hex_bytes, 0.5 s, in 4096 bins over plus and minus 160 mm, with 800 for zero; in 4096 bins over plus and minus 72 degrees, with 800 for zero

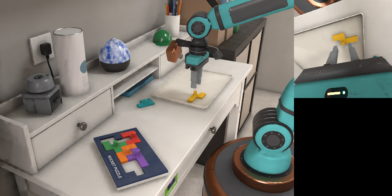R 181 495 1074, 0 100 0, -52 0 -85, 32. Camera 558, -1 46 89, 100 1 0

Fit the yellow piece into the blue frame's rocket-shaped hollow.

7F880E8D9800800800B4B
